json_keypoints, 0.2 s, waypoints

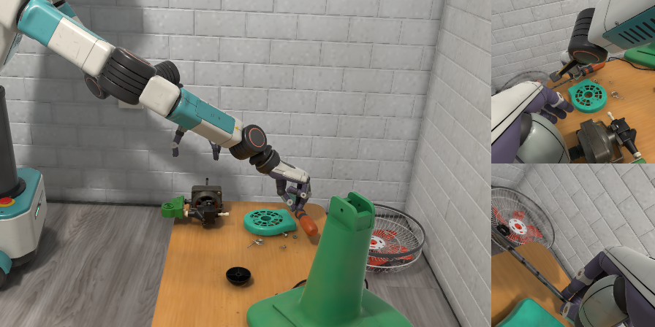R 821 -375 315, 15 -17 -97, 99 6 14, 0, tips 15 39 122, 23 54 121, 6 54 122, -8 29 63, -17 31 56. L 579 -262 423, -14 -45 -88, -98 16 7, 88, tips 15 4 122, 21 -98 120, 4 -99 123, -13 -100 119, -28 -98 101. Camera 435 -1469 951, 20 89 -41, 98 -20 4
{"right": {"points": [803.0, -354.8, 431.8, 810.9, -375.8, 313.5, 830.7, -374.6, 316.3], "thumb": [14.5, 39.2, 121.9], "index": [23.0, 53.9, 120.9], "middle": [6.0, 53.6, 122.5], "ring": [-7.6, 28.5, 63.4], "little": [-16.8, 31.3, 56.0]}, "left": {"points": [595.7, -207.7, 529.2, 526.3, -253.3, 427.1, 632.4, -270.5, 419.6], "thumb": [14.7, 4.1, 122.0], "index": [21.2, -98.3, 120.4], "middle": [3.9, -99.2, 122.8], "ring": [-12.8, -99.7, 119.4], "little": [-28.2, -97.5, 100.6]}}

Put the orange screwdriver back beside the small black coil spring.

{"right": {"points": [812.5, -347.2, 424.7, 821.7, -368.4, 306.5, 841.4, -367.1, 309.5], "thumb": [21.1, 79.4, 95.8], "index": [19.0, 34.5, 111.7], "middle": [4.1, 29.7, 105.9], "ring": [-8.0, 28.3, 61.9], "little": [-16.8, 31.6, 56.5]}, "left": {"points": [595.7, -207.7, 529.2, 526.2, -253.3, 427.2, 632.4, -270.6, 419.6], "index": [21.2, -97.9, 120.9], "middle": [3.9, -99.6, 122.7], "ring": [-12.1, -100.2, 119.9], "little": [-28.1, -97.6, 100.5]}}
